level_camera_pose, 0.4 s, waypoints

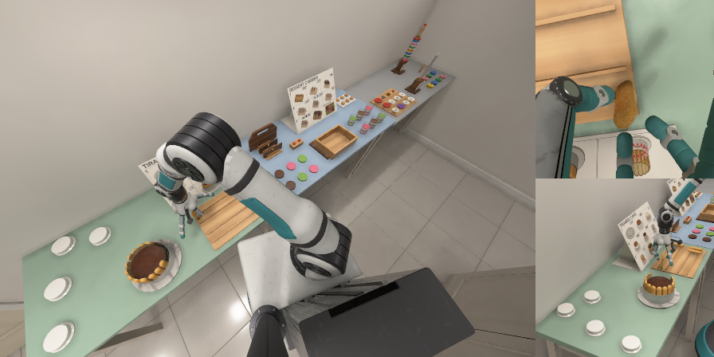R -350 797 322, 0 100 0, -91 0 42, 45, tips 0 -30 146, 112 -36 130, 18 25 147, -18 25 146, -112 -36 130. Base. Camera 888, 0 84 54, 100 0 0
R413699331500600500409500542045t500500500i500500500m500500500r500500500l500500500 B500500500

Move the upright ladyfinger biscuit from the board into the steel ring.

R413699331500600500409500542030t500507500i502499499m495494500r505494500l499500499 B501500500
